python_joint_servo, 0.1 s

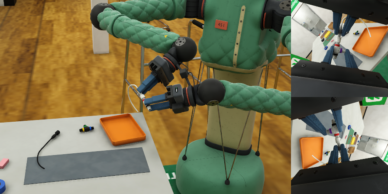R joints 92 27 -92 97 38 -100 -9, 919 -79 217, 69 -44 -58, 63 -4 78, 10. L joints 64 29 -58 85 102 -41 -93, 946 -35 185, 31 -90 -30, -62 5 -79, 35. Torso joints 577. Camera 2025 480 785, -81 -40 -43, -45 89 1
right.servo_j([1.611, 0.465, -1.605, 1.693, 0.663, -1.740, -0.155])
right.gripper.move(0.010)
left.servo_j([1.121, 0.502, -1.015, 1.482, 1.786, -0.710, -1.631])
left.gripper.move(0.035)
torso.move(0.577)

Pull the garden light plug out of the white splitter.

right.servo_j([1.613, 0.474, -1.603, 1.706, 0.667, -1.753, -0.152])
right.gripper.move(0.000)
left.servo_j([1.121, 0.506, -1.016, 1.481, 1.782, -0.706, -1.624])
left.gripper.move(0.000)
